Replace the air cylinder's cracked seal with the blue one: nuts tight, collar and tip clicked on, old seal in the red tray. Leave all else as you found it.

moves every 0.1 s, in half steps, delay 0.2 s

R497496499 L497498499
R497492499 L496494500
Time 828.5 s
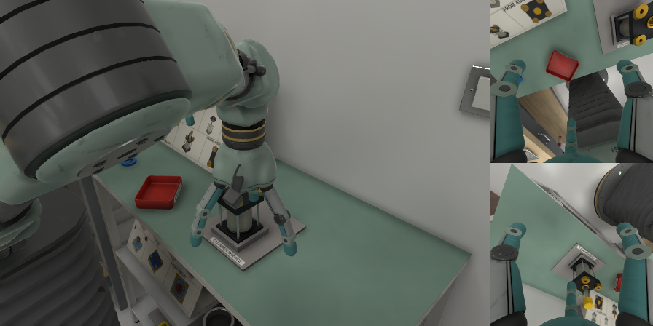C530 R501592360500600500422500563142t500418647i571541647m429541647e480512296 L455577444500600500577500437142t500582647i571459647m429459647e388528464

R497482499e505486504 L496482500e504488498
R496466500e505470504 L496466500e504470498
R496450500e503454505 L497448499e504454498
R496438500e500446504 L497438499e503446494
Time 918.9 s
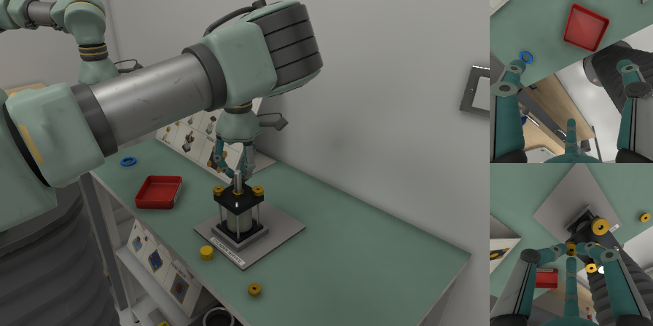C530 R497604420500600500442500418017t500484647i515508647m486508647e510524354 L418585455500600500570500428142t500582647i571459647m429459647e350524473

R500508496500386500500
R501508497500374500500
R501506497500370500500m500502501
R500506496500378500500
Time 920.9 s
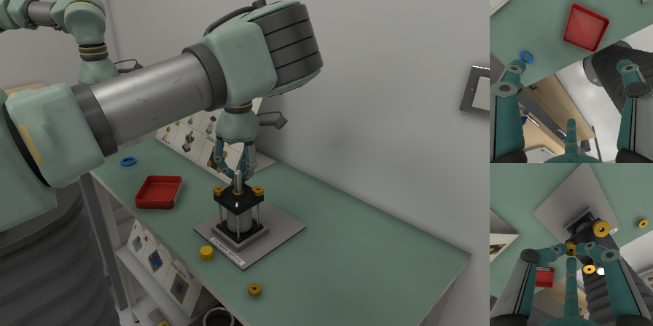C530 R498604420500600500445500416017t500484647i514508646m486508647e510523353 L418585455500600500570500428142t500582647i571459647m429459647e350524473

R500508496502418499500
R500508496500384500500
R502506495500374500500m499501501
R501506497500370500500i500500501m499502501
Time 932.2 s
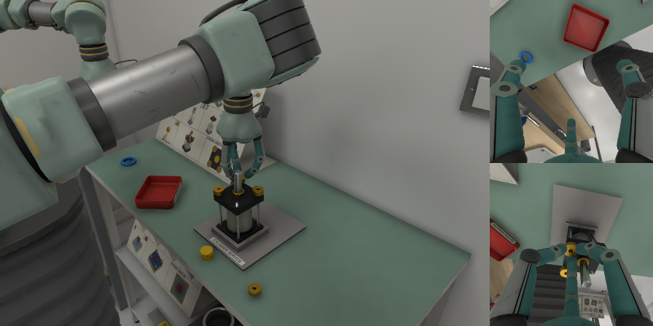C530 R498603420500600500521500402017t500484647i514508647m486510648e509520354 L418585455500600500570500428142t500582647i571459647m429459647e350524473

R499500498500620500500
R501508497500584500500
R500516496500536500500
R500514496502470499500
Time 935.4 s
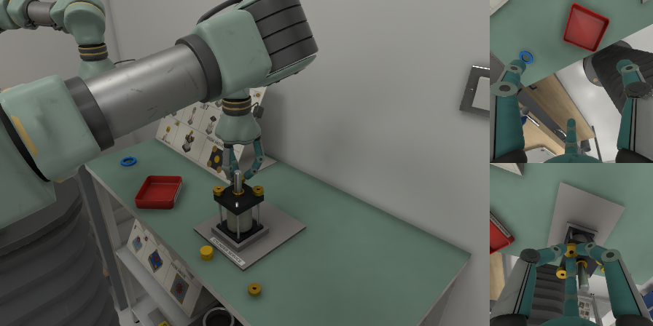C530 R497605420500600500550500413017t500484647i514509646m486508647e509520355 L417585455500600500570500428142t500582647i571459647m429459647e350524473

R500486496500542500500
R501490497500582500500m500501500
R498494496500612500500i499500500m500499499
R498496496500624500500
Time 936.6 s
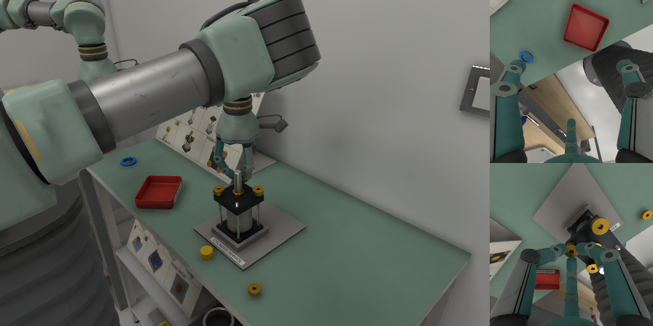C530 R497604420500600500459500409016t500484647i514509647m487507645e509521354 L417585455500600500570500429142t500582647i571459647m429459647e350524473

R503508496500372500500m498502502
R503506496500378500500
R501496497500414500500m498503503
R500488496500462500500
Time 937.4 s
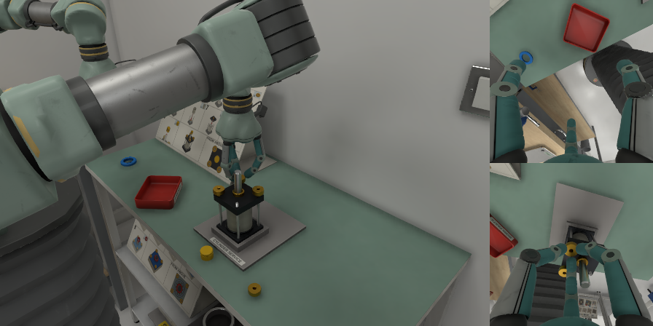C530 R498603420500600500530500404018t500484647i515508646m484509648e509520354 L418585455500600500570500428142t500582647i571459647m429459647e350524473

R498496496499626498500
R499498498500620500500
R499508498500584500500
R501516497500536500500
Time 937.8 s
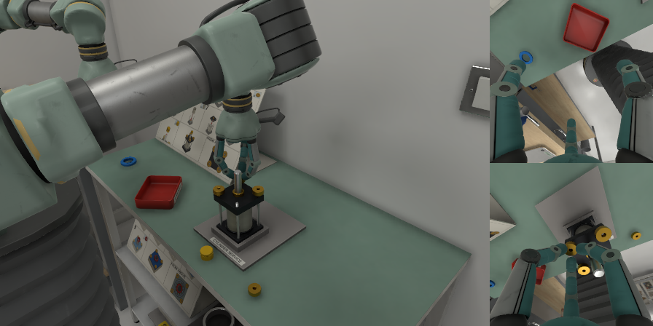C530 R497603420500600500456500410017t500484647i515508646m485508647e509520354 L417585455500600500570500428142t500582647i571459647m429459647e350524473

R500516496500470500500
R500508496500418500500
R500506496500386500500
R500506496500374500500i500500501
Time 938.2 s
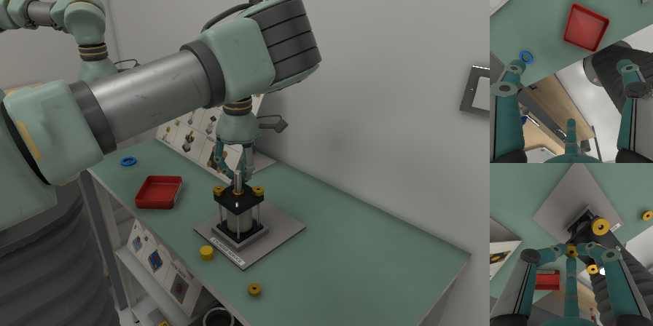C530 R497605420500600500459500409017t500483647i514509646m485507646e510522354 L417585455500600500570500429142t500582647i571459647m429459647e350524473

R500506496500370500500
R500504496500378500500m500502501
R500496496500414500500i500499500
R500486496500462500500
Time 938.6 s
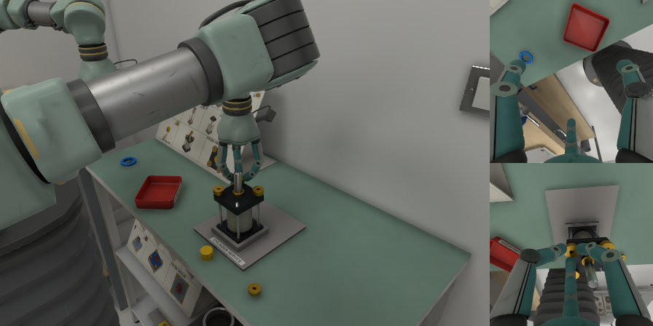C530 R497605420500600500533500406017t500483647i514509647m485507646e509521354 L417585455500600500570500428142t500582647i571459647m429459647e350524473

R500486496500526500500m501503500e496492505
R501488497500580500500e496494505
R500494496500612500500m500500499
R500496496500624500500m500499500
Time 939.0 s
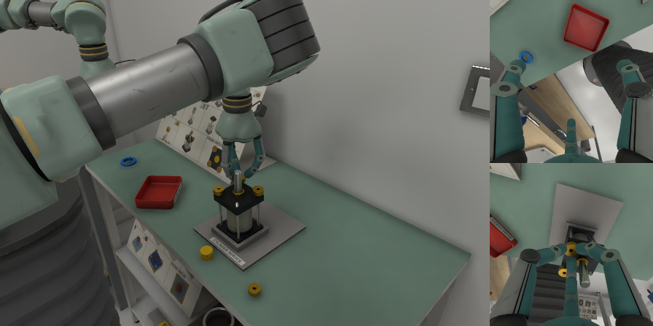C530 R498603420500600500530500405017t500484647i515508647m486510647e509519354 L418585455500600500570500428142t500582647i571459647m429459647e350524473

R500498496500626500500
R498500496500620500500
R499508498500584500500
R499516498500536500500
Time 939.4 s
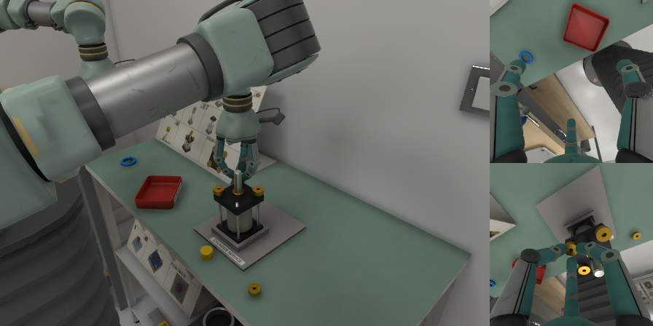C530 R497603420500600500456500410017t500484647i515508647m486509647e509520354 L417585455500600500570500428142t500582647i571459647m429459647e350524473

R501514497500470500500
R500508496500418500500
R500506496500386500500
R500506496500374500500
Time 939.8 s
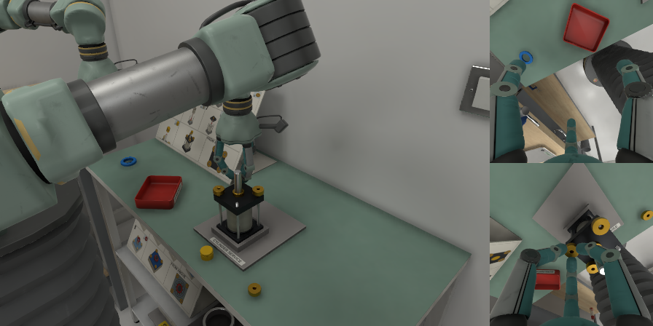C530 R497605420500600500459500409017t500483647i514509647m486508646e509521354 L417585455500600500570500428142t500582647i571459647m429459647e350524473

R500506496500370500500
R500504496500378500500m500501501
R500496496500414500500
R500486496500462500500
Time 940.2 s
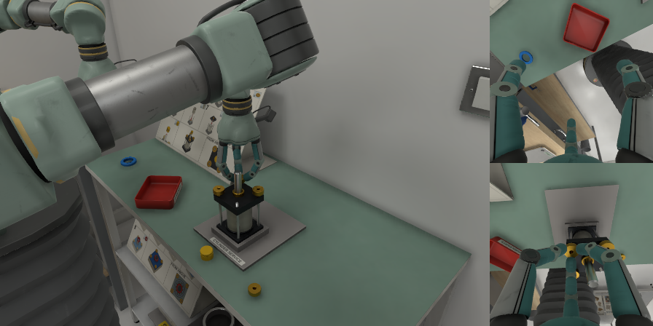C530 R497605420500600500533500405017t500483647i514509647m486508646e509520355 L417585455500600500570500428142t500582647i571459647m429459647e350524473

R500486496500528500500
R501490497500580500500
R500494496500612500500
R500496496500622500500m500500499
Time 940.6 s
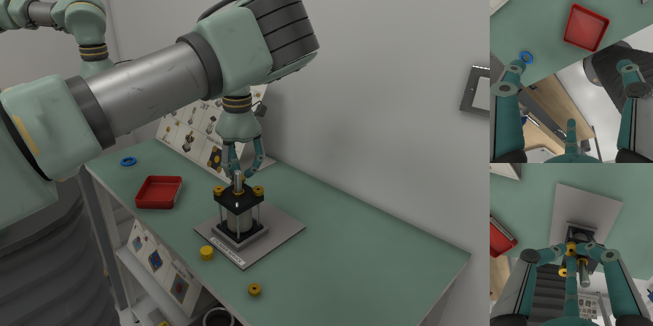C530 R497603420500600500530500404017t500484647i515508647m486509647e509519354 L418585455500600500570500428142t500582647i571459647m429459647e350524473

R498496496500626500500
R499500498500620500500
R499508498500584500500
R501516497500536500500
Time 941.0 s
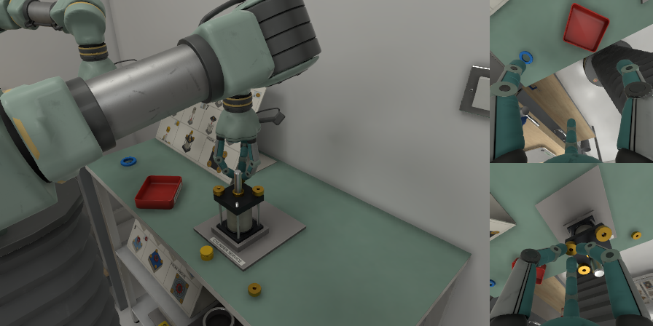C530 R497603420500600500456500410017t500484647i515508647m486509646e509520354 L418585455500600500570500428142t500582647i571459647m429459647e350524473

R500514496500470500500
R500508496502418499500
R500506496500386500500m500500501
R500506496500374500500
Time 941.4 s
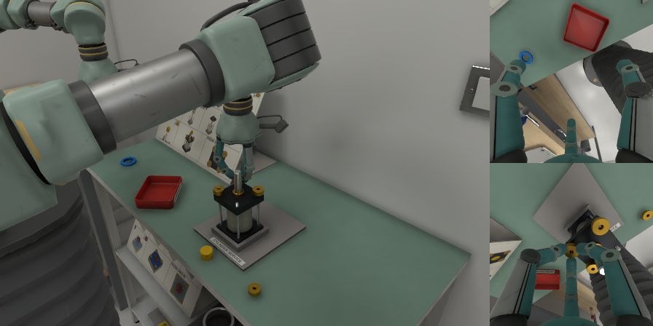C530 R497605420500600500459500409017t500484647i514509647m485508646e509521354 L417585455500600500570500428142t500582647i571459647m429459647e350524473

R500506496500370500500
R500504496500378500500
R500496496500414500500
R500488496500462500500
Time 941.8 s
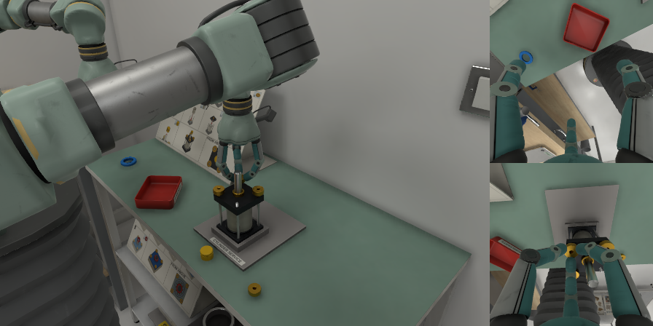C530 R497605420500600500533500405017t500483647i514509647m486507646e509520355 L417585455500600500570500428142t500582647i571459647m429459647e350524473

R500486496500528500500m500502501e496490502
R500488496500580500500
R498492496500612500500m501500500
R498498496500622500500m500499500
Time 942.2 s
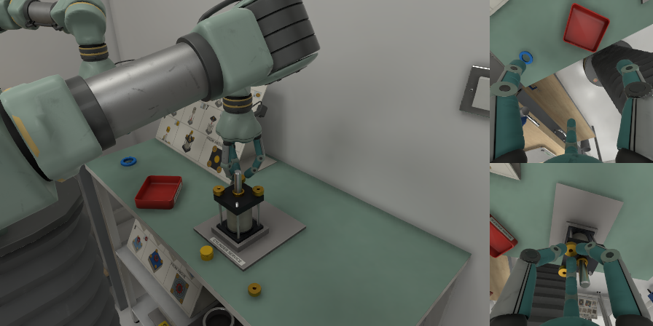C530 R498603420500600500529500404017t500484647i515508647m485509647e509519354 L418585455500600500570500428142t500582647i571459647m429459647e350524473

R501498497499626498500
R501498497499620498500
R499498498500584500500
R498498496500542500500
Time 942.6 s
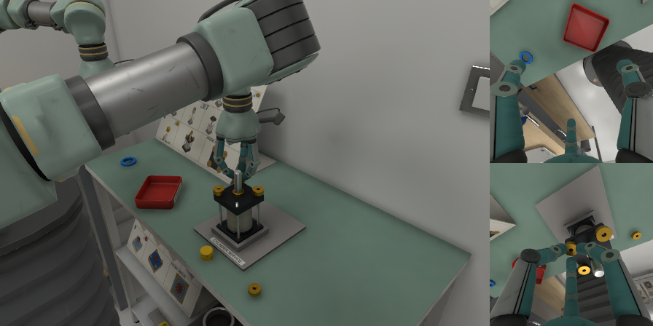C530 R498603420500600500456500410017t500484647i515508647m486508647e509519354 L418585455500600500570500428142t500582647i571459647m429459647e350524473

hold
hold
hold
R501508497
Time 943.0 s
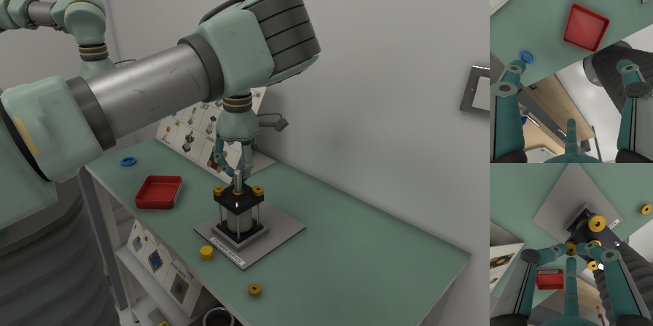C530 R497603420500600500440500420017t500484647i515508647m485508647e509520354 L418585455500600500570500428142t500582647i571459647m429459647e350524473

R501516497500492500500
R500516496500456500500
R500508496502416499500
R500506496500386500500m500501500
R501506497500376500500
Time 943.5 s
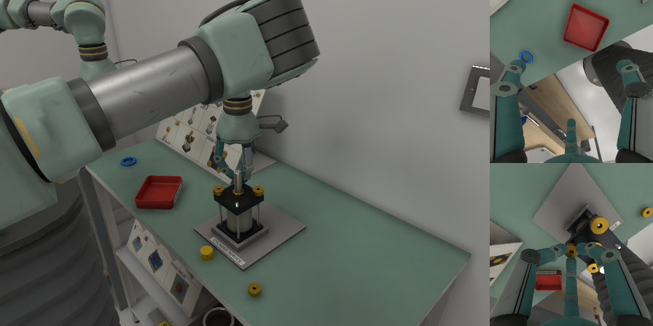C530 R497605420500600500453500412017t500484647i514509647m486507646e509520355 L417585455500600500570500429142t500582647i571459647m429459647e350524473

R501506497500372500500
R500506496501380502500
R500506496501414502500m501502501
hold
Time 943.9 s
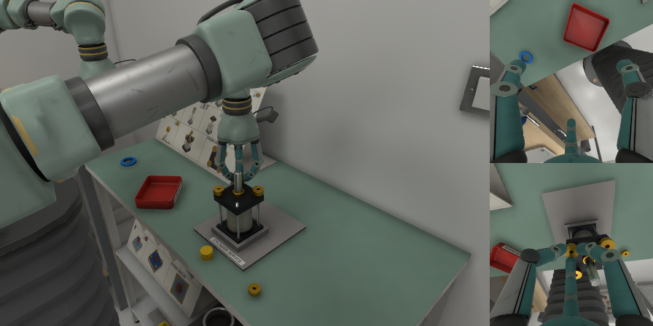C530 R497605420500600500533500406017t500483647i514509647m485507646e509520355 L417585455500600500570500428142t500582647i571459647m429459647e350524473

R502506495500486500500
hold
Ri500498500m500502501
R500504496t500496500i504501500m496505501
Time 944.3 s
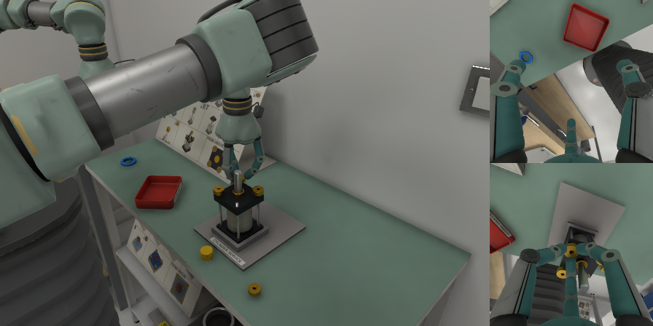C530 R497605420500600500550500414017t500483647i514509647m486508646e509520355 L417585455500600500570500428142t500582647i571459647m429459647e350524473

R500496496t500491500i507503500m493507501
R500486496500506500500t500491500i508504500m492507501
R500482496500544500500m495503500
R500486496500586500500t500499500i501501500m499499499
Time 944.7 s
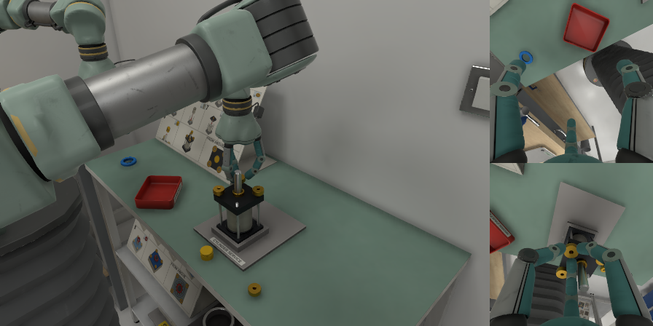C530 R497605420500600500550500414028t500478647i519510647m481512647e509519355 L418585455500600500570500428142t500582647i571459647m429459647e350524473

R498494496500618500500t500502500
R498498496500628500500
R499498498500630500500m501499500
R501500497500622500500
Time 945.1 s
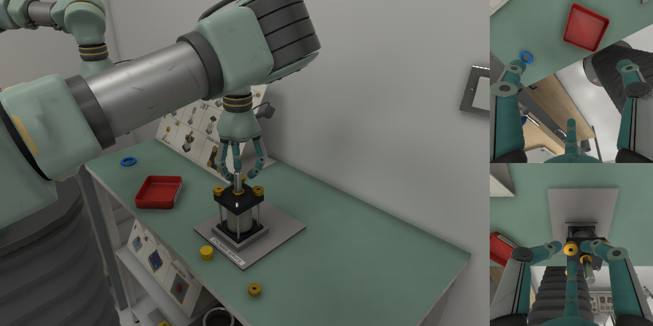C530 R497603420500600500501500400033t500476647i521512647m479513646e509519354 L417585455500600500570500428142t500582647i571459647m429459647e350524473

R501514497500586500500e497512508
R500528496500544500500
R498526496
hold
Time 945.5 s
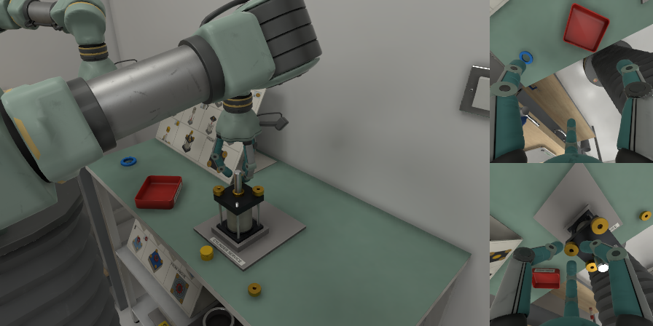C530 R498604420500600500440500420032t500476647i521512646m480512647e509521354 L418585455500600500570500429142t500582647i571459647m429459647e350524473

hold
hold
hold
R500498496500498500500t500505500i496498500m504497500
R500498496500496500500
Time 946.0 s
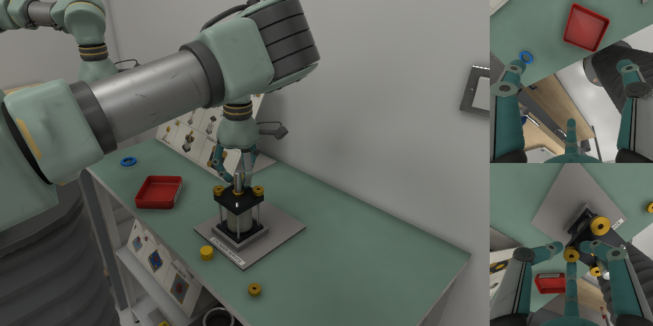C530 R497607420500600500438500422032t500476647i521512646m480512647e509522355 L418585455500600500570500428142t500582647i571459647m429459647e350524473

R500498496500496500500t500505500i496498500m504497500
R500498496500496500500t500505500i496498500m504497500
R500498496500496500500t500500499i496498500m500500499
R498498496500488500500t500502499i497498499m503498499
